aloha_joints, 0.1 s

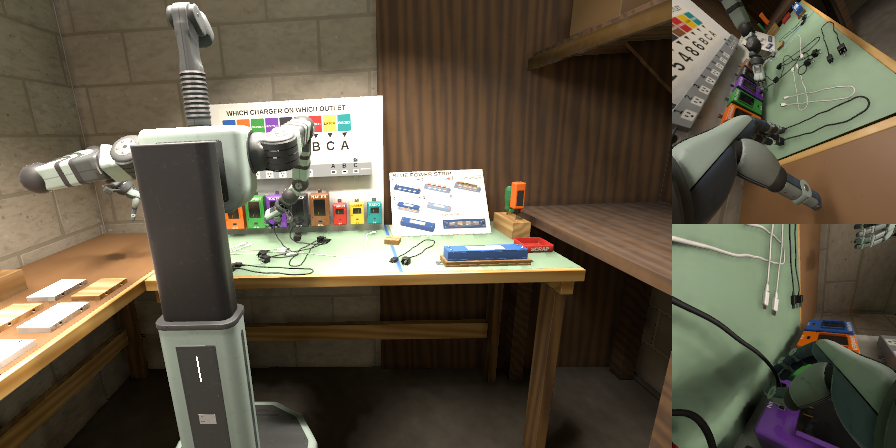R joints 108 6 9 96 -32 15 -109, 546 -60 65, 59 1 -81, -1 100 1, 18, tips 13 24 104, 20 54 106, 5 55 105, -9 34 55. L joints 140 103 52 113 79 -24 -137, 333 382 174, 0 -1 -100, -43 90 -1, 81, tips 13 10 103, 18 -89 104, 3 -90 105, -11 -90 102. Torso joints 828. Base. Camera -905 -416 447, 97 6 -25, 4 -100 -5
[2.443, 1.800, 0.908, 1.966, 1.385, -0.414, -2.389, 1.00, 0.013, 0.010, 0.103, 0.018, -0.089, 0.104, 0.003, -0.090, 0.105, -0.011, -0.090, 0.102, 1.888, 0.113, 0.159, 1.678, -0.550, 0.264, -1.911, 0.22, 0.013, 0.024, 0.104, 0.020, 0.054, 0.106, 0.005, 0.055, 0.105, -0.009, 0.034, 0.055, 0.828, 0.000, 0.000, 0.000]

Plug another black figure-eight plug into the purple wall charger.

[2.443, 1.800, 0.908, 1.966, 1.384, -0.414, -2.389, 1.00, 0.013, 0.010, 0.103, 0.018, -0.089, 0.104, 0.003, -0.089, 0.105, -0.011, -0.090, 0.102, 1.889, 0.113, 0.159, 1.678, -0.550, 0.264, -1.911, 0.12, 0.013, 0.028, 0.104, 0.020, 0.047, 0.105, 0.005, 0.050, 0.105, -0.009, 0.034, 0.055, 0.828, 0.000, 0.000, 0.000]
